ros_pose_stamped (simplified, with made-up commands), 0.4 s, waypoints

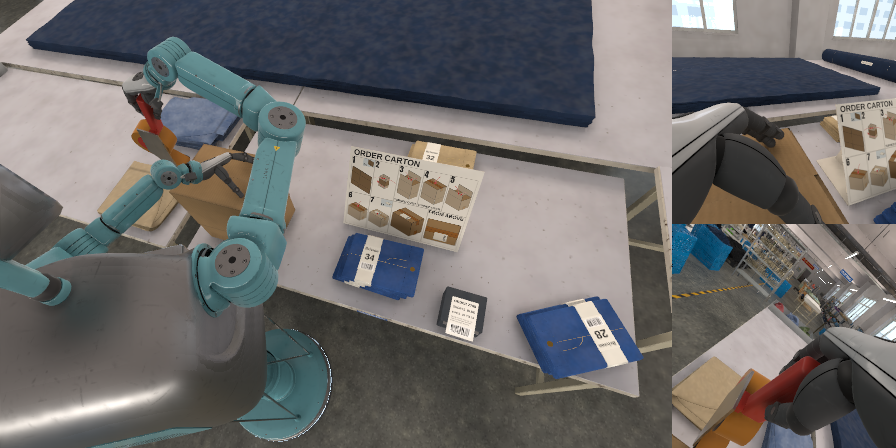R 562 2 1299, 11 26 -96, 48 83 28, 16, tips 12 32 124, 19 62 125, 3 64 125. L 469 -176 1078, -30 -65 -70, -86 50 -9, 96, tips 18 12 122, 21 -106 124, 4 -107 125. Base. Camera -200 -403 1850, 50 0 -87, -19 -98 -11
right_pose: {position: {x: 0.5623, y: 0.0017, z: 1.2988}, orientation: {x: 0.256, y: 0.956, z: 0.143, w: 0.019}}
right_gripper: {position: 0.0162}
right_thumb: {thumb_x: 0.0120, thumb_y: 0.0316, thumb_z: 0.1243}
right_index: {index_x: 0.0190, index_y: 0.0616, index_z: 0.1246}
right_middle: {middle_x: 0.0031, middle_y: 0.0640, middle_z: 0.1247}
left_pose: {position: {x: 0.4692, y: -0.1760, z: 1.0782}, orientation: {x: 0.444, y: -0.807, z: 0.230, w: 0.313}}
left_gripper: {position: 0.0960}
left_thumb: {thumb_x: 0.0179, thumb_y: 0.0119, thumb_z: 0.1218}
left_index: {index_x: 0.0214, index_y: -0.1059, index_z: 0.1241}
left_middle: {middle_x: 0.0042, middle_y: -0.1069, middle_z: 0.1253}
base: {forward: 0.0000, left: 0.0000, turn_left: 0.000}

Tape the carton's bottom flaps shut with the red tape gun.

right_pose: {position: {x: 0.5412, y: -0.0348, z: 1.2948}, orientation: {x: 0.254, y: 0.947, z: 0.196, w: 0.029}}
right_gripper: {position: 0.0010}
right_thumb: {thumb_x: 0.0142, thumb_y: 0.0629, thumb_z: 0.1105}
right_index: {index_x: 0.0197, index_y: 0.0415, index_z: 0.1164}
right_middle: {middle_x: 0.0034, middle_y: 0.0523, middle_z: 0.1200}
left_pose: {position: {x: 0.4689, y: -0.1748, z: 1.0699}, orientation: {x: 0.447, y: -0.808, z: 0.223, w: 0.313}}
left_thumb: {thumb_x: 0.0121, thumb_y: 0.0104, thumb_z: 0.1214}
left_index: {index_x: 0.0214, index_y: -0.1062, index_z: 0.1245}
left_middle: {middle_x: 0.0007, middle_y: -0.1050, middle_z: 0.1262}
base: {forward: 0.0000, left: -0.0001, turn_left: 0.000}
